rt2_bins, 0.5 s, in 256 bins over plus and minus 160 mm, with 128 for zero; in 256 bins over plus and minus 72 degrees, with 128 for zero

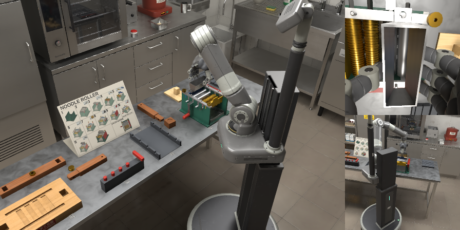R 210 -495 1075, 6 -6 -100, 67 -73 9, 46, tips 0 -36 175, 30 34 178, 0 34 178, -30 34 178. Base. Camera 458 1280 2115, -4 -81 -59, -100 4 1

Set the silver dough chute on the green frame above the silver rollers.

0 125 128 121 128 128 127 203 128 128 128 128 128 128 128 128 128 128 128 128 128 128 128
